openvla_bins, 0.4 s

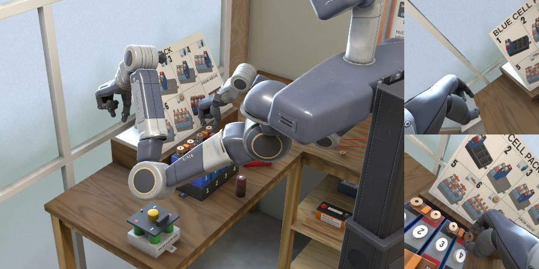R 23 -25 1834, -1 85 52, -80 -32 50, 8, tips 16 30 124, 16 61 126, 7 45 64, -10 43 57, -22 41 52. L -231 -54 1542, -1 85 52, 78 34 -52, 14, tips 15 -26 125, 15 -67 125, 6 -44 74, -10 -40 66, -22 -39 59. Base. Camera 1085, 1 -85 -52

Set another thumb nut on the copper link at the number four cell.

128 128 128 128 128 128 19 116 132 128 139 124 128 128 128 130 128 128 129 129 128 129 128 128 128 128 128 128 36 128 128 128 128 128 128 128 128 128 128 128 128 128 128 128 128 128 128
